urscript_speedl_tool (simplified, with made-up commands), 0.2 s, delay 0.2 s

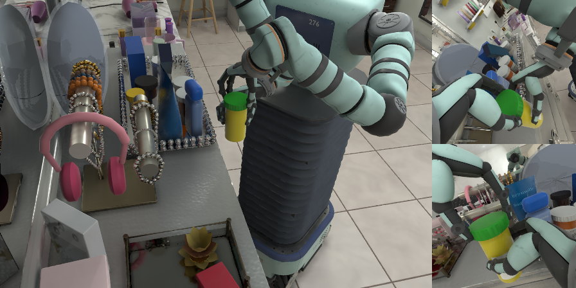R 63 531 742, -16 42 -89, -98 -1 17, 42, tips 13 12 104, 17 66 105, 3 68 105. L 67 473 743, 2 100 0, 70 -1 -71, 50, tips 14 -11 105, 17 -73 107, 3 -74 105. Camera 648, 2 63 77, 100 -3 0

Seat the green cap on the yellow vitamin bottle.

right: speedl(in_tool([-0.001, 0.003, -0.001, 0.00, 0.00, 0.00]), a=5)
right: rq_move(168)
right: set_thumb([0.000, 0.000, 0.000])
right: set_index([0.000, 0.000, 0.000])
right: set_middle([0.000, 0.000, 0.000])
left: speedl(in_tool([-0.002, -0.002, 0.001, 0.00, 0.00, 0.08]), a=5)
left: rq_move(144)
left: set_thumb([0.000, 0.000, 0.000])
left: set_index([0.000, 0.000, 0.000])
left: set_middle([0.000, 0.000, 0.000])
